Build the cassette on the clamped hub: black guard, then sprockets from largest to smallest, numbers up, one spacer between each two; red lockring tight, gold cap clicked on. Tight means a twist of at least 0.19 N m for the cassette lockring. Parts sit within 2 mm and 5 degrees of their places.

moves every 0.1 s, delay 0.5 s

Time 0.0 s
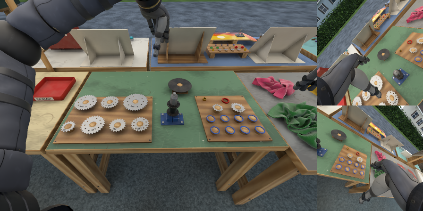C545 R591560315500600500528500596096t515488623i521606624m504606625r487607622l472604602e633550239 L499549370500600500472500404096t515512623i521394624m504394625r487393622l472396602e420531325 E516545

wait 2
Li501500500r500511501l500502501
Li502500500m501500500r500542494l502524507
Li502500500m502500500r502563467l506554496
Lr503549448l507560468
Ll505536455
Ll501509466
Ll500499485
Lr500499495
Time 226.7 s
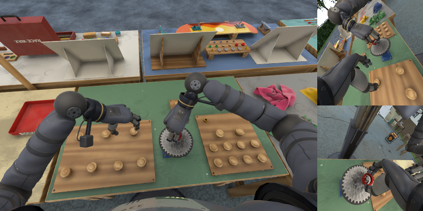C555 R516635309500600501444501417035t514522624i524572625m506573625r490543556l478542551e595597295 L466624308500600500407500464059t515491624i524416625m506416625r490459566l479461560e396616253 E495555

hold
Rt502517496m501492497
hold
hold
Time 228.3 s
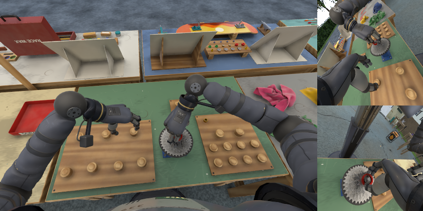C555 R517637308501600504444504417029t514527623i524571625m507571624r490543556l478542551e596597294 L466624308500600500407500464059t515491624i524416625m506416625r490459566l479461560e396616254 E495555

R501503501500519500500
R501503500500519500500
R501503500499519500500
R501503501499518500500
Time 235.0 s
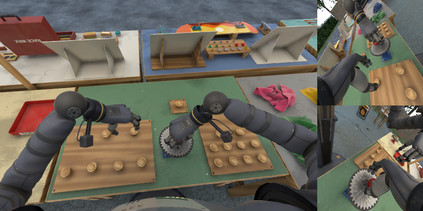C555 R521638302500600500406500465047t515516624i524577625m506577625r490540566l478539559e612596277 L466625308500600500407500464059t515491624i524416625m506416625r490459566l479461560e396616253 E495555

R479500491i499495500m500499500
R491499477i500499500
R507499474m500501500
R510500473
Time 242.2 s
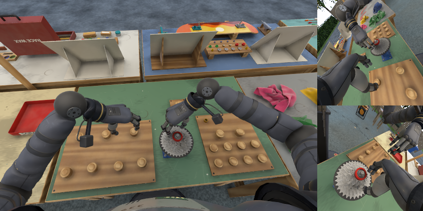C555 R512638312500600499406500465046t515516624i524577626m506577625r490540566l478539559e601599287 L466625308500600500407500464059t515491624i524416625m506416625r490459566l479461560e395616253 E495555

R525500498t503504500
R511500516t500501500
R492501529
R487500538t499499500
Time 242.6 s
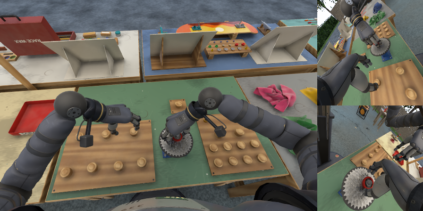C555 R515638303500600500406500465049t514513624i524577626m506577625r490540566l478539559e607598281 L466624308500600500407500464059t515491624i524416625m506416625r490459566l479461560e395616253 E495555

R489500538m499494499
R484500517m500496499e485502516
R479500490m500499500
R491499477
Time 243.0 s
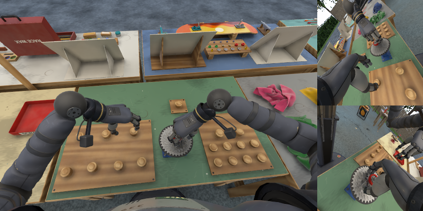C555 R519638308500600500406500465048t516517624i524577626m507583626r490540566l478539559e609597282 L466624308499600500407500464059t515491624i524416625m506416625r490459566l479461560e395616254 E495555

R506499474
R509500473
R508500472t505504500
R517500482t505507500
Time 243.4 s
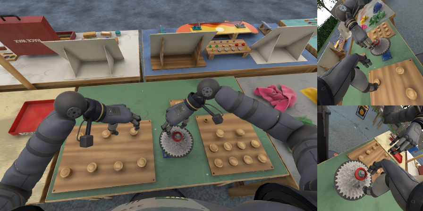C555 R512638313500600499406500465046t515516624i524577626m506577625r490540566l478539559e602598287 L466624308500600500407500464059t515491624i524416625m506416625r490459566l479461560e395616253 E495555

R526500498
R512500515t500501500
R492500529
R486500539
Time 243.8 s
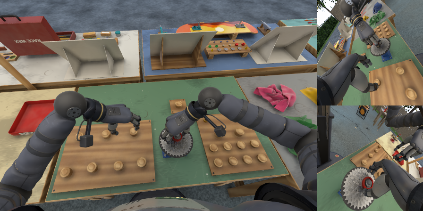C555 R515638303500600500406500465049t514513624i524577626m506577625r490540566l478539559e607597281 L466624308500600500407500464059t515491624i524416625m506416625r490459566l479461560e395616253 E495555

R489501538
R484501517m499496499
R479500491i499496499m500499500
R491499477
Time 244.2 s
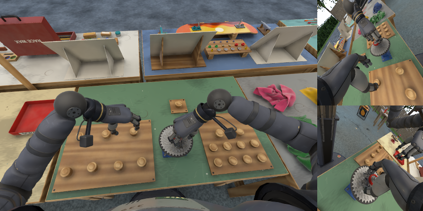C555 R519638308500600500406500465048t516517624i524577626m508583626r490540566l478539559e609596282 L466624308499600500407500464059t515491624i524416625m506416625r490459566l479461560e395616254 E495555

R507499474m500501500
R510500473i500501500
R508501472
R517501482t506506500
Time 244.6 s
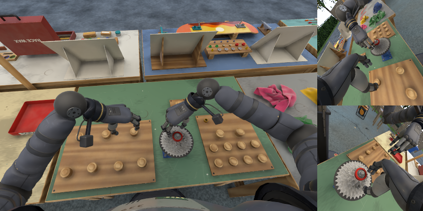C555 R512638314500600499406500465045t515517624i524577625m506577625r490540566l478539559e602598287 L466624308500600500407500464059t515491624i524416625m506416625r490459566l479461560e395616253 E495555

R525500498t503504500
R511500515t500501500
R492500529
R487500538t499499500
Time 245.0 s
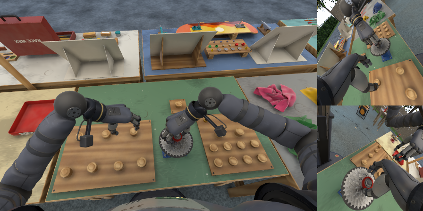C555 R515638303500600500406500465049t514513624i524577625m506577625r490540566l478539559e608597281 L466624308500600500407500464059t515491624i524416625m506416625r490459566l479461560e395616253 E495555

R489501538m499494499
R484501517i499495500m500496500
R478500492m500499500
R484499487
